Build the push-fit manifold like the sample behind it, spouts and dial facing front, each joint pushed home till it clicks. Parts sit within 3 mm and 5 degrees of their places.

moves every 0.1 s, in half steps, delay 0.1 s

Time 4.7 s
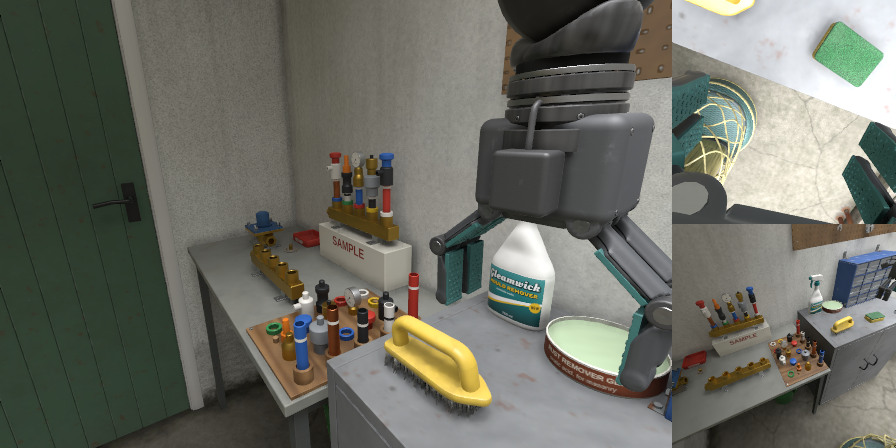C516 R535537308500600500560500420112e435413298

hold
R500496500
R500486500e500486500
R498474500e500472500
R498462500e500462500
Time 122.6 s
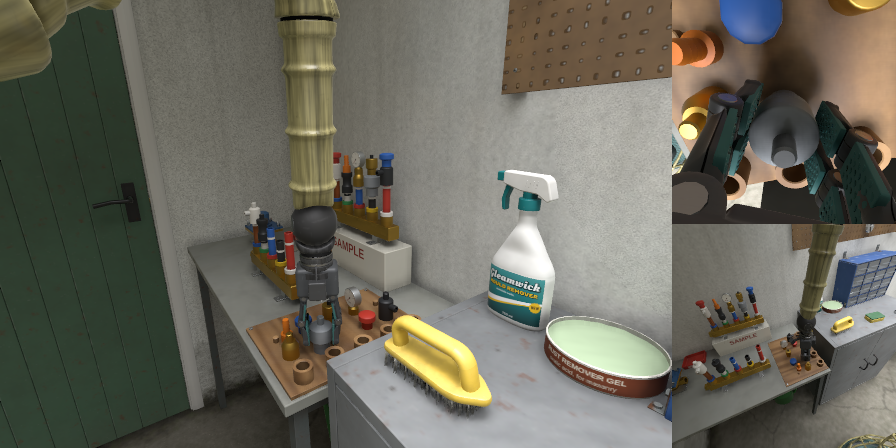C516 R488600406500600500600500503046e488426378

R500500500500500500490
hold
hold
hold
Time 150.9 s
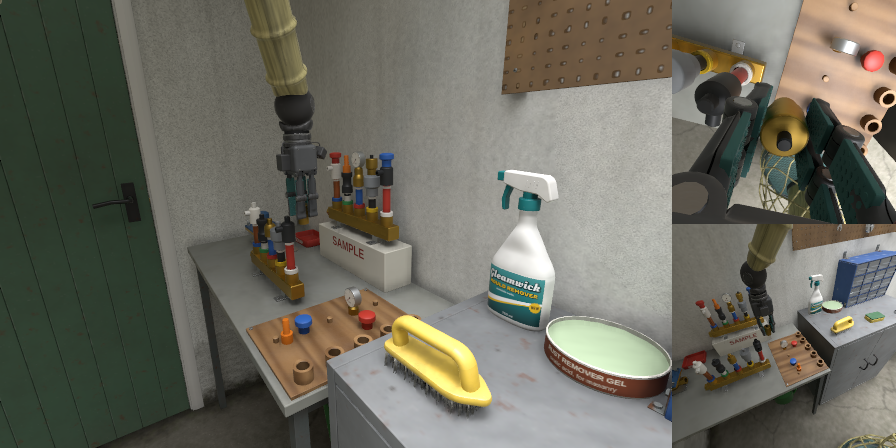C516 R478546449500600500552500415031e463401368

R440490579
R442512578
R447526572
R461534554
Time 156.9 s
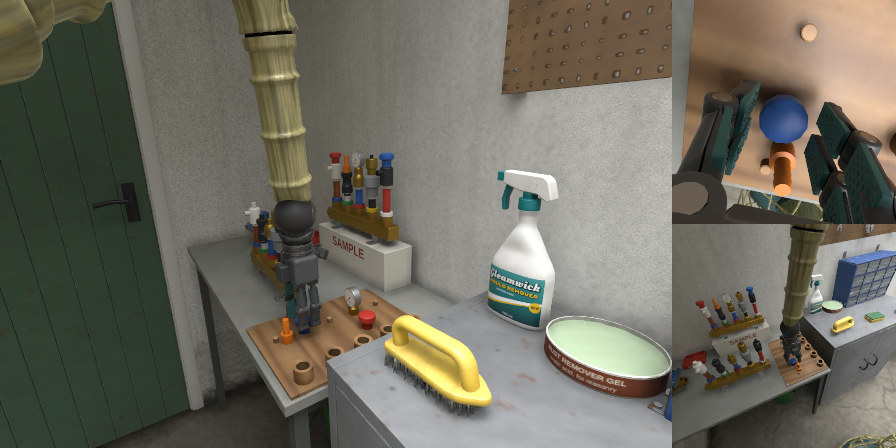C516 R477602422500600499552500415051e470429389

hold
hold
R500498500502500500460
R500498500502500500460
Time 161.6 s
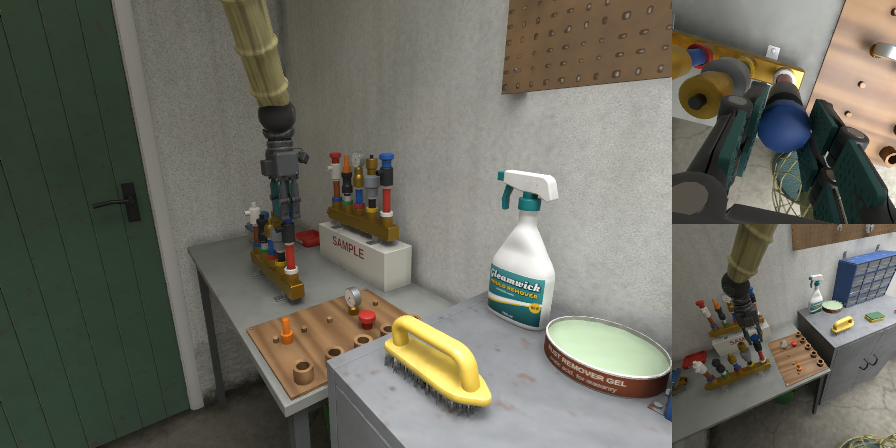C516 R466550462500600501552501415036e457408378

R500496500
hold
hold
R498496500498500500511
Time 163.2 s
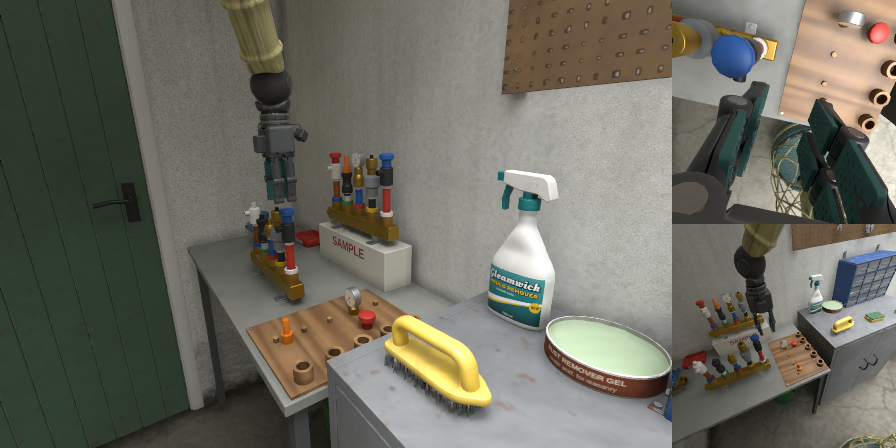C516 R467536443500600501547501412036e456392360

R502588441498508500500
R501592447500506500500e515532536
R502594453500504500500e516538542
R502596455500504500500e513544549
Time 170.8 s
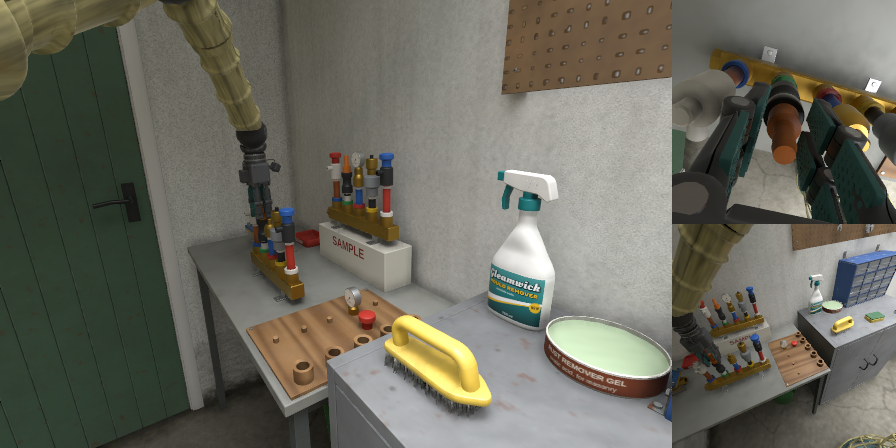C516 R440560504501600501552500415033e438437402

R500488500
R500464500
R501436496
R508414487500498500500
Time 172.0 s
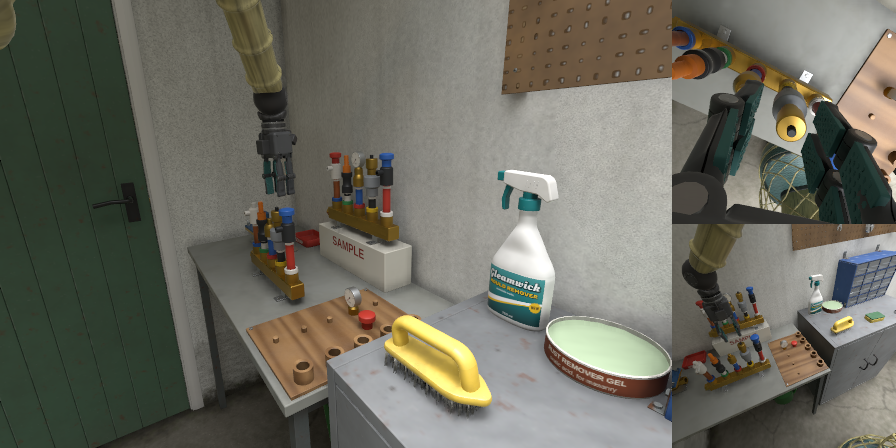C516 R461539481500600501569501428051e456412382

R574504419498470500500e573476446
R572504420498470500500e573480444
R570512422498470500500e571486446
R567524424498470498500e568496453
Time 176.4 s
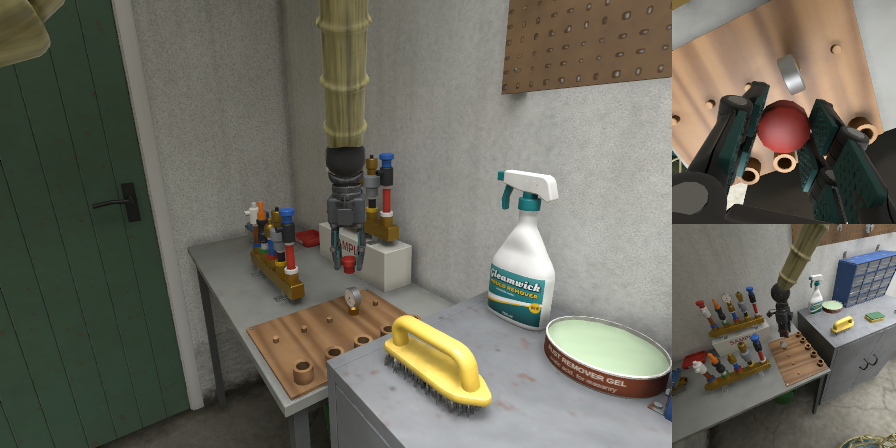C516 R503571437500600500599500486036e499418363

R455424553e468472500
R453422555e468474500
R453422555e468476502
R451426555e467482506
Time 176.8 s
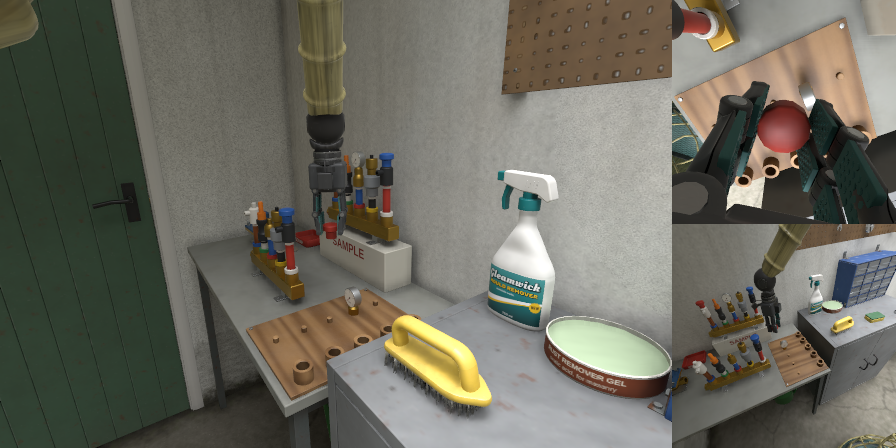C516 R493554448500600500599500486036e491412363

R444436562e462490517
R441454569e458500532
R435470575e455510542
R434482577e454520551
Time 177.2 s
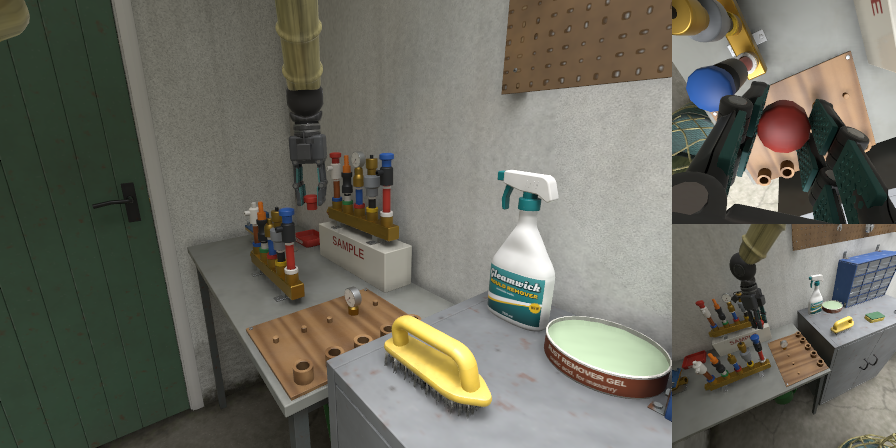C516 R481540461500600500599500486036e483409366

R432494580e453528555
R432502580e453534557
R430506580e451538557
R432506578e451540555
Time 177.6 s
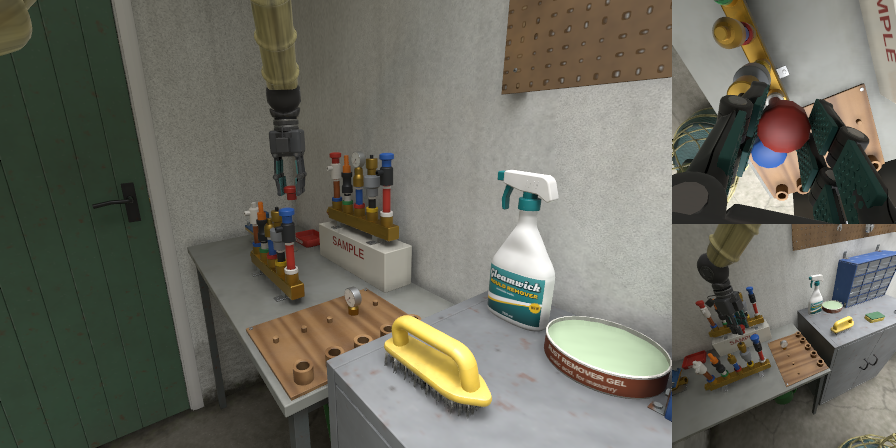C516 R466538478500600499599500486036e472415378

R430506578e451546555
R430506578e449550555
R430506580e447554554
R432506580e447558554
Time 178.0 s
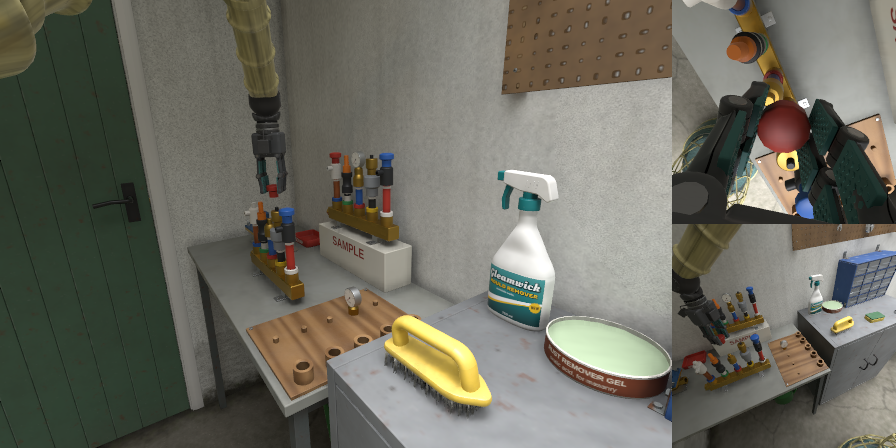C516 R451539495500600499599500486036e461425390

R434512577e446564552
R435516573e446570550
R447520560e455564540
R463518541e468548529
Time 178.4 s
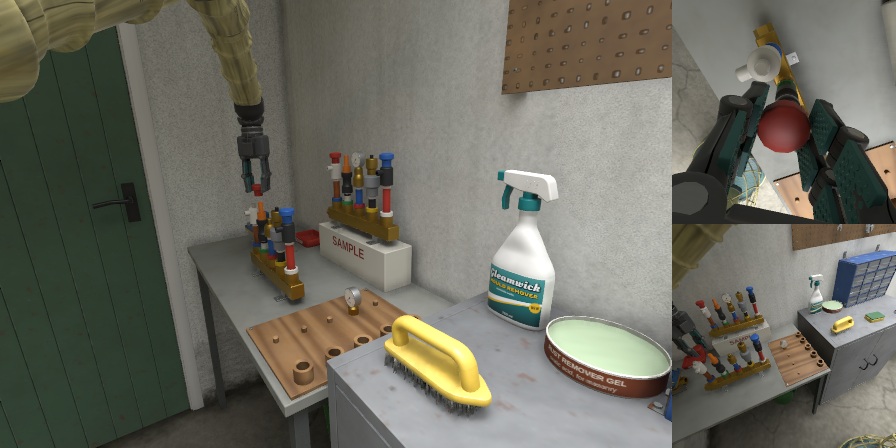C516 R436542512500600499599500486036e449439402

R483510520e484524514
Re497508504
hold
hold
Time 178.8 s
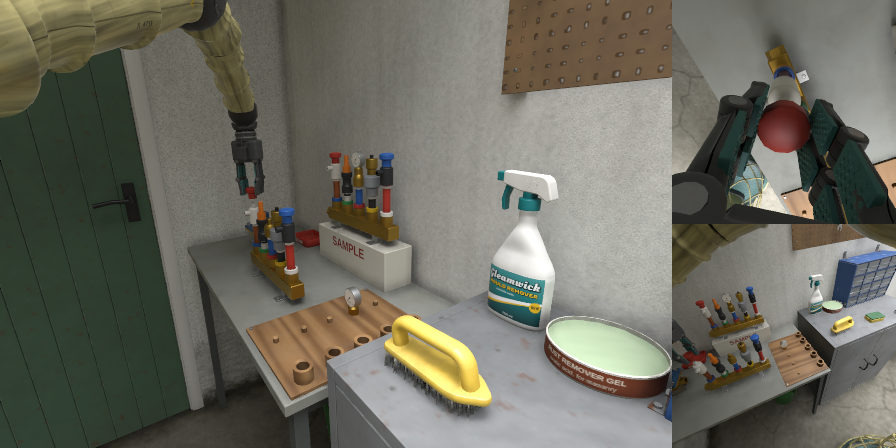C516 R431544518500600500599500486036e444446405

R500510500
R500524500
R500528500
R500526500
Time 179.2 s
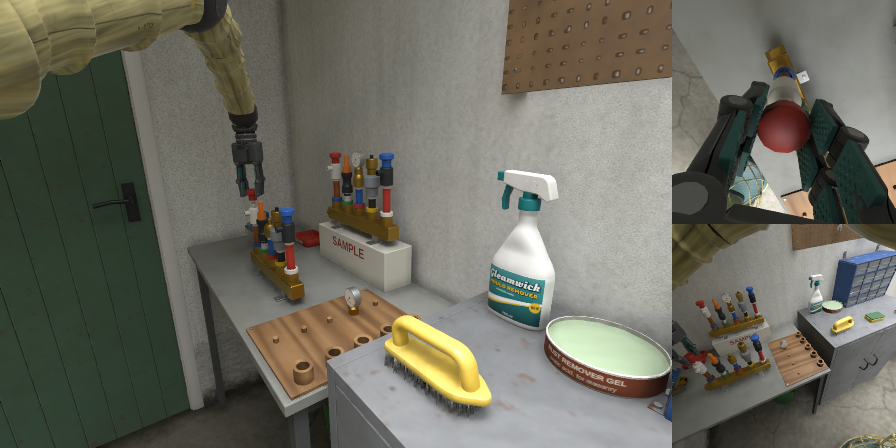C516 R431547518500600500599500486036e444447406

R498522500
R498522498
R500530500
R500542498
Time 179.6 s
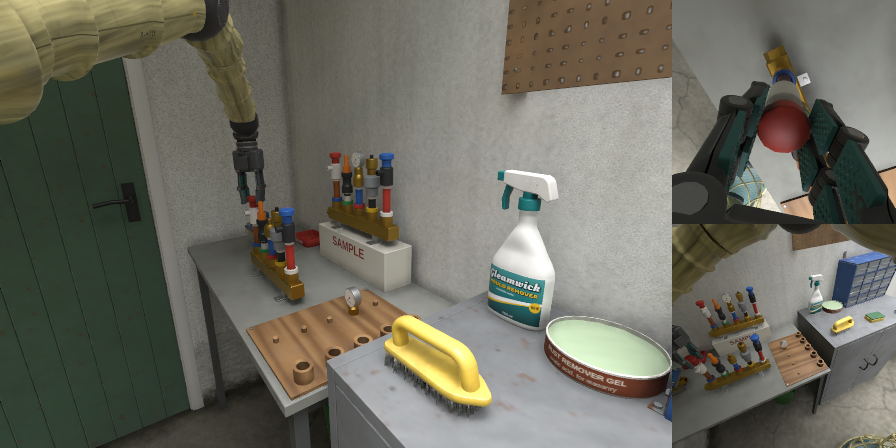C516 R431552518500600500599500486036e444450407

R498544500
hold
hold
hold
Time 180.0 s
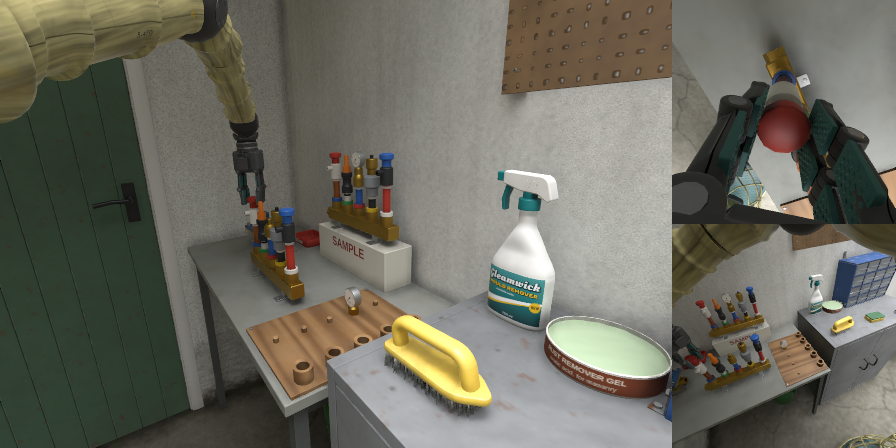C516 R431552518500600501599500486036e444451407

R500520500
R500500500
R498496500
hold
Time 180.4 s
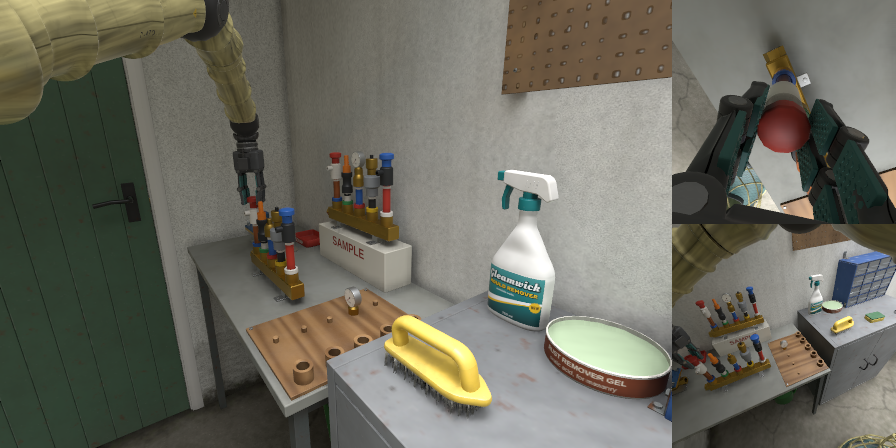C516 R431552518500600500599500486036e444450407

hold
R498496500498500500511
hold
hold
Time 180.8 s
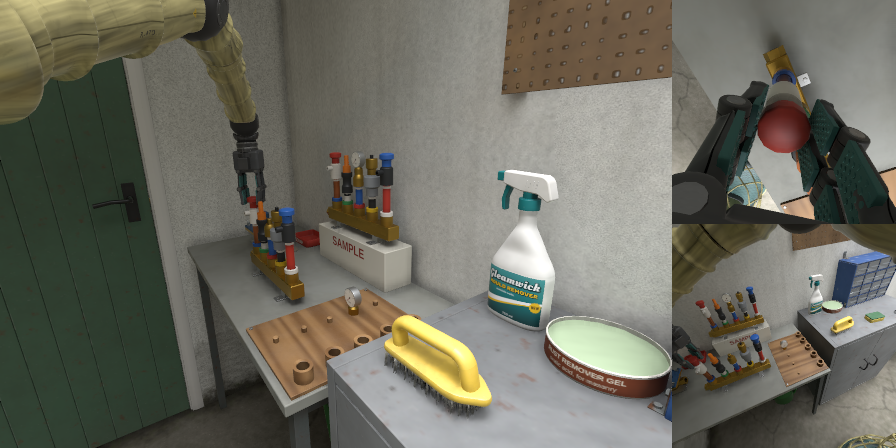C516 R431552518500600500599500486044e444450407

hold
R502488498
R504464497
R514442484502498500500
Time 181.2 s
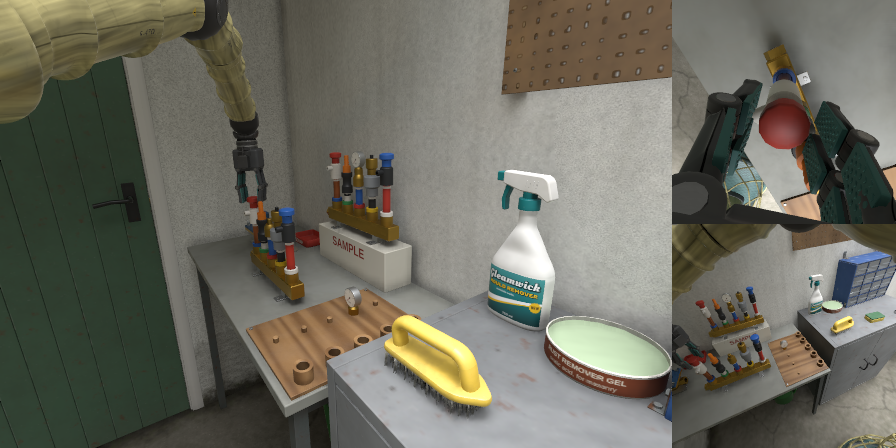C516 R431550518500600499599500486047e444449407

R531432464500496500500e534432465
R551442445500492500500e552426455
R567472430500486500500e562432451
R574496423498482500500e568442449
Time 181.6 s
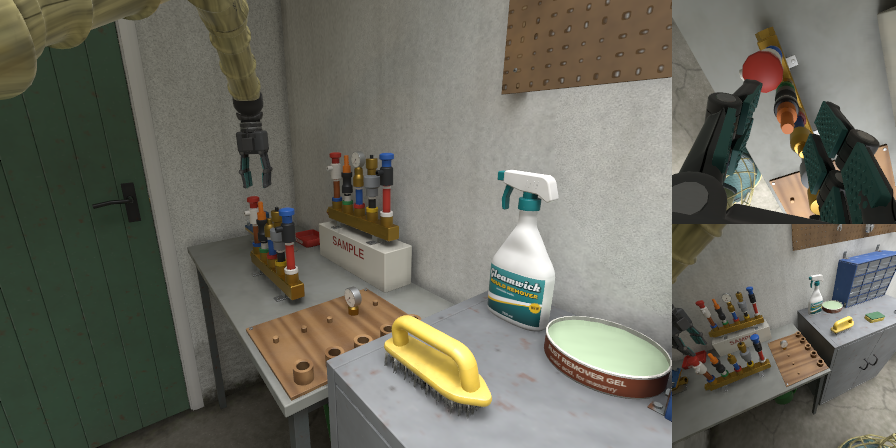C516 R439537509500600501600500490047e451436400

R576504421498480500500e570450448
R574506421498480500487e570458448
R574506421498478500500e570464448
R574506421498476500500e569466444
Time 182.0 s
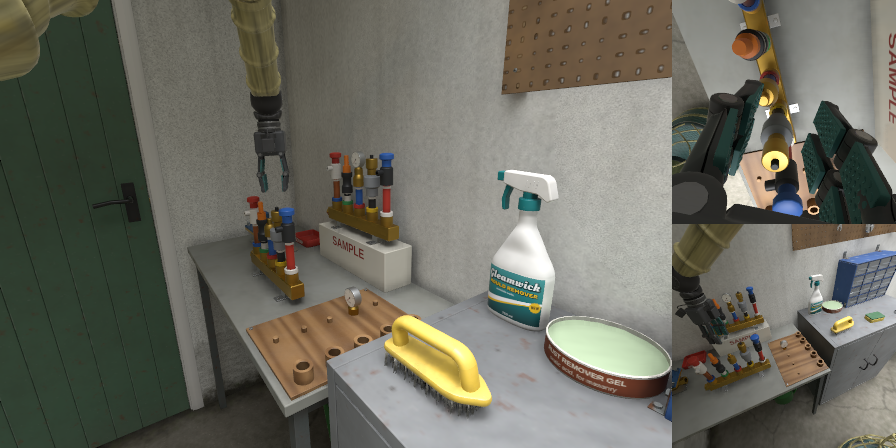C516 R456538492500600500600500506038e465425388

R572508422498476498500e567472445
R572508422500476498500
R572506422500476500500
R574510419498476500500
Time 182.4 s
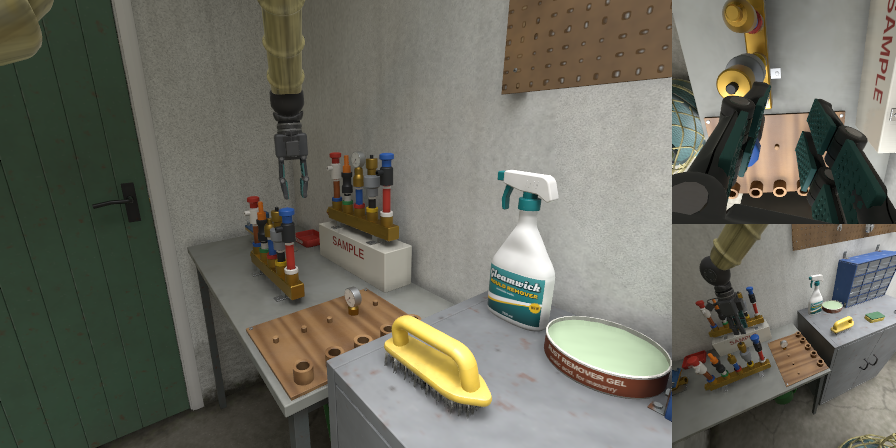C516 R472540475500600501597499524034e481418376

R574516421498476500500
R567532428498478500500
R556556438498484500500
R549576447498486498500e547530486
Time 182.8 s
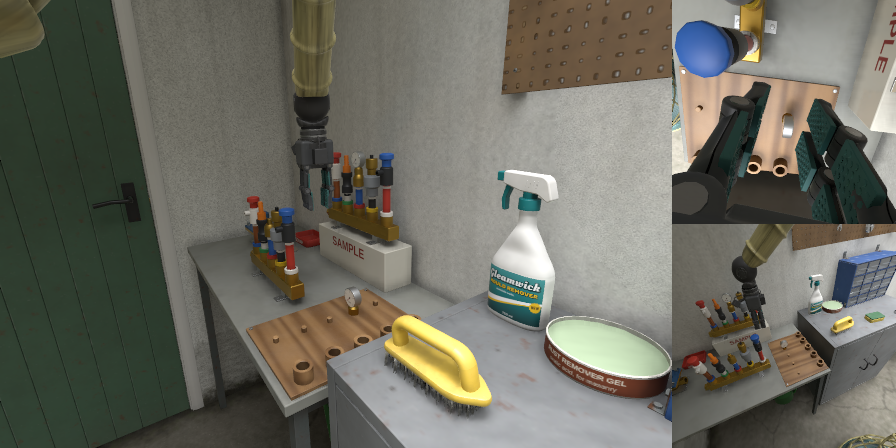C516 R487546459500600501592500540034e495416364

R541586456500488498500
R537592461500492500500
R537592461500492500500
R535592459500492500500
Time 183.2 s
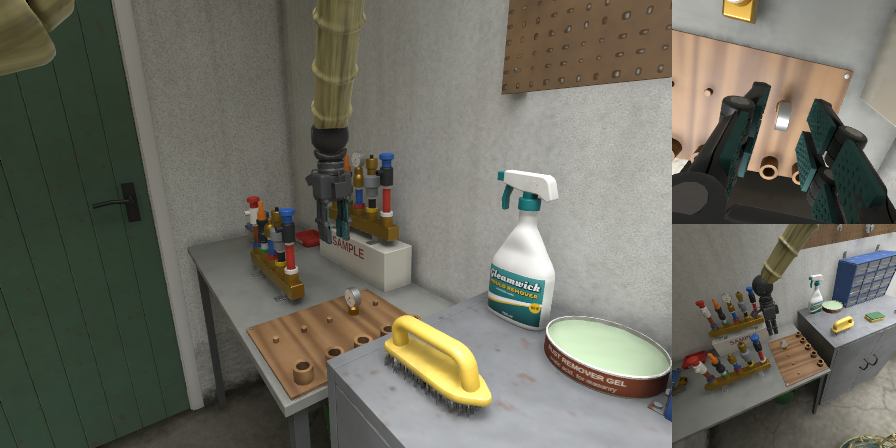C516 R497565450500600500588500547034e504423363

R535590459500494500500
R532580465500494500500e527544508
R527564472e523536505
R516538482500498498500e513522504
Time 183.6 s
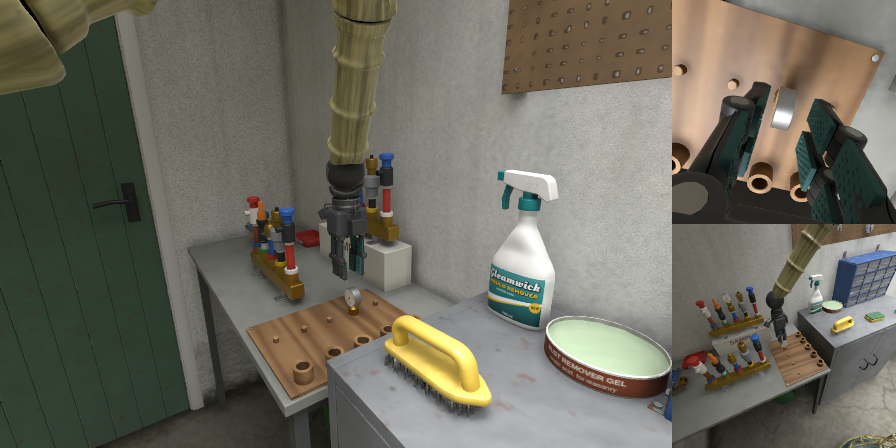C516 R504583442500600500586500552035e510433365

R505514491e504508501
Re498500502
hold
hold
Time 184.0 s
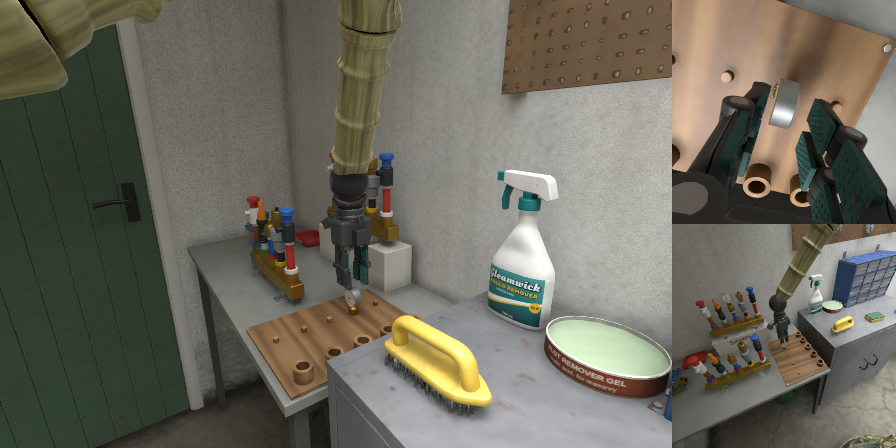C516 R506587440500600500585500552034e512436365

R500500500
R500502500
R498514500
R498530500
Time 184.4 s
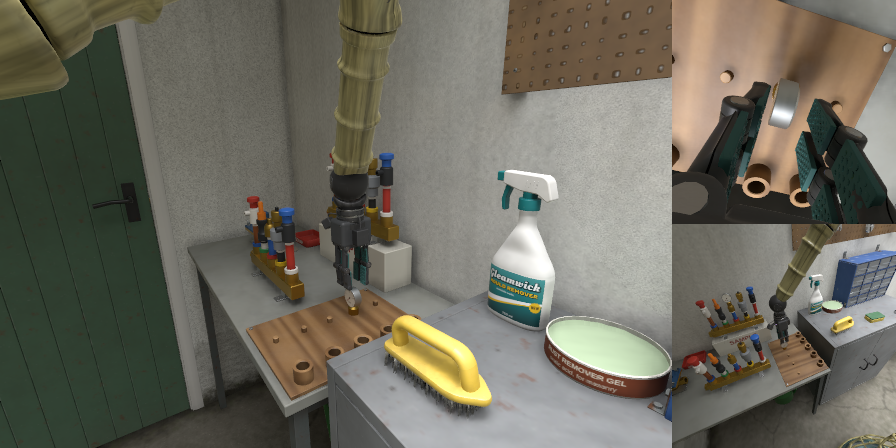C516 R506587440500600500585500552034e511436365

R500544500
R500550500
R500544500
R498532498
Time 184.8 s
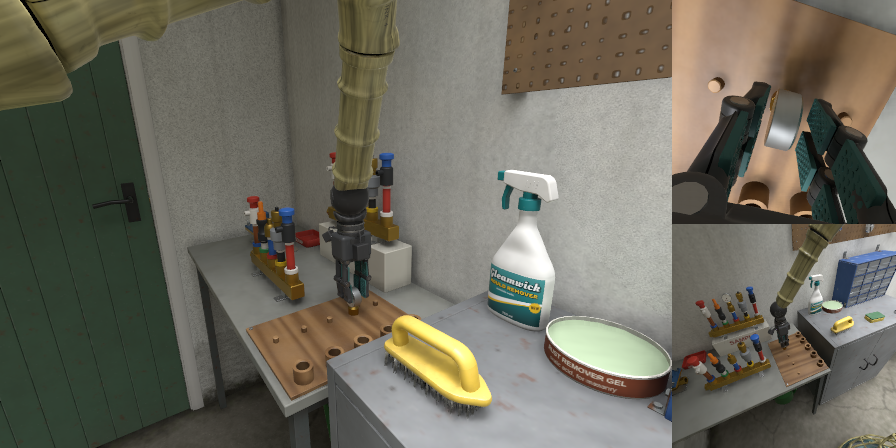C516 R506597440500600500585500552034e511441370

R498514500
hold
hold
R500498498500500500466
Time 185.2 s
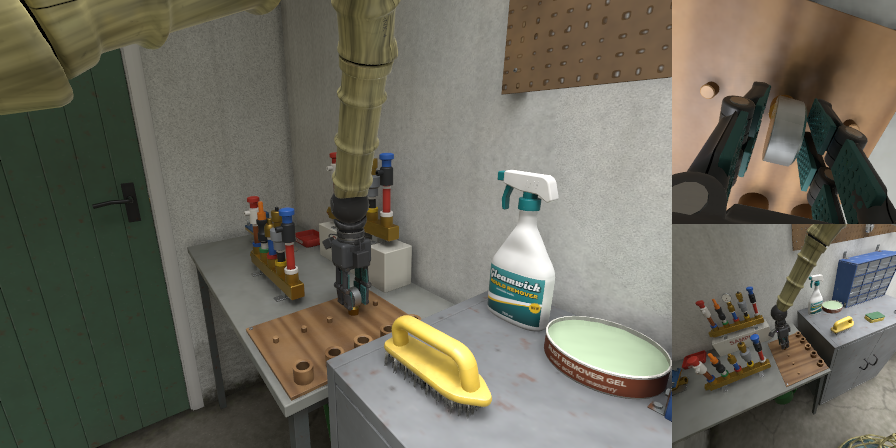C516 R506600440500600500585500552035e511444372

hold
R498500500
hold
hold
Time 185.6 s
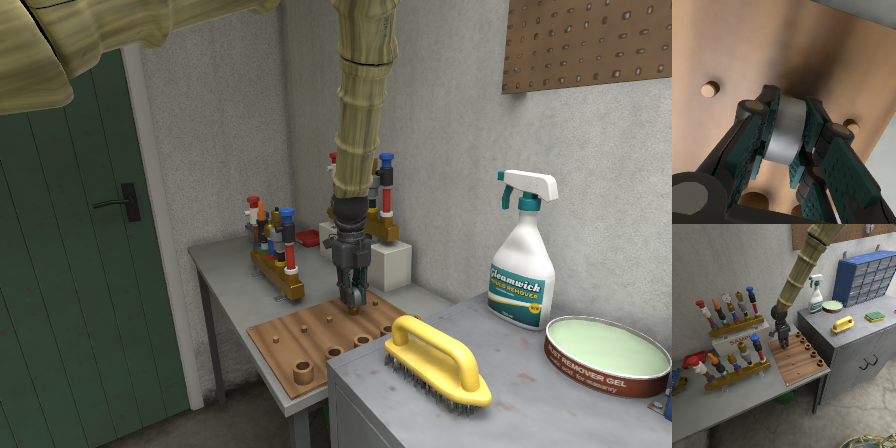C516 R506600440500600500585500552020e511444372

hold
R500476500
R496452503
R482430519
R467420539
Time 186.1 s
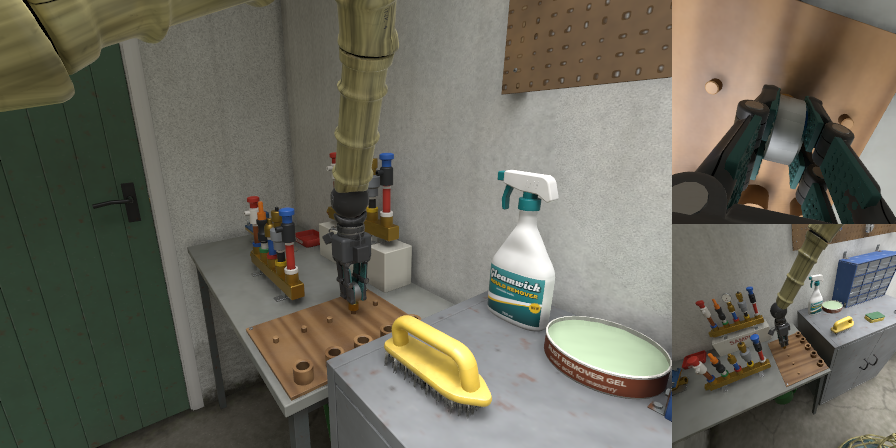C516 R506595441500600500585500552019e511440370

R457424558500500500500e478472501
R453432569
R454436575
R454434577
